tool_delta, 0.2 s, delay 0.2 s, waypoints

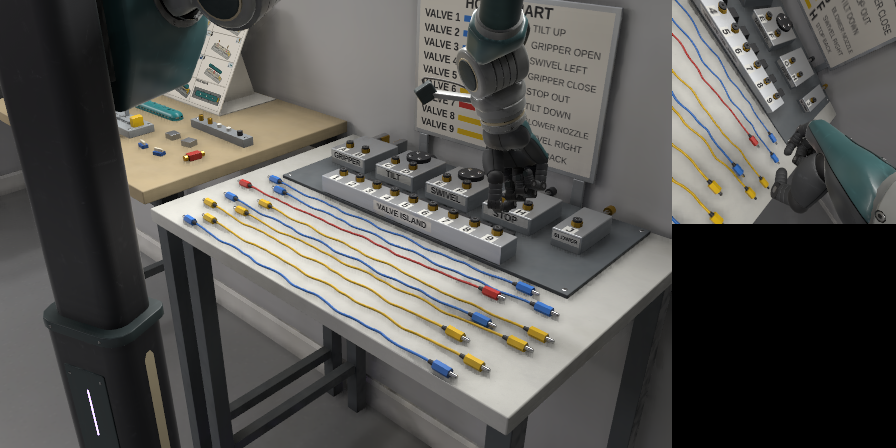R 229 448 873, -3 90 -43, 52 38 76, 10, tips 17 29 107, 18 65 107, 6 44 75, -10 40 66, -21 39 59. Base. Camera 600, -1 46 89, 100 2 0

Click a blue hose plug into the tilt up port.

R476503542506484510501t500499499i500500500m501500499r500499501l500500500 B500500500
